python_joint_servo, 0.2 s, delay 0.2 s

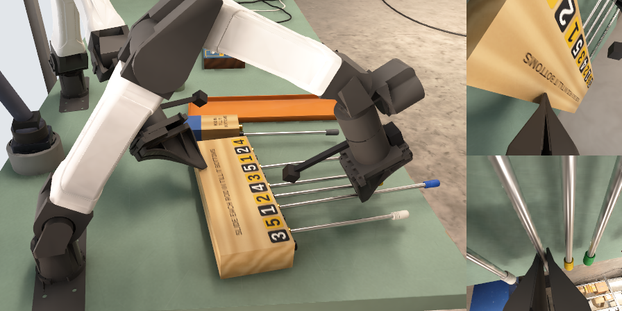R joints 0 36 82 33 87 4, 562 -288 825, 50 5 -87, 4 100 8, 7. L joints 70 25 108 -1 98 -83, 302 -171 859, 38 -65 -66, 33 -57 75, 0. Camera 194 -795 1310, 21 80 -57, 97 -26 0
right.servo_j([0.001, 0.622, 1.431, 0.569, 1.525, 0.075])
right.gripper.move(0.007)
left.servo_j([1.221, 0.438, 1.883, -0.020, 1.706, -1.457])
left.gripper.move(0.000)

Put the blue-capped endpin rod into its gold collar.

right.servo_j([0.001, 0.607, 1.462, 0.572, 1.524, 0.076])
right.gripper.move(0.000)
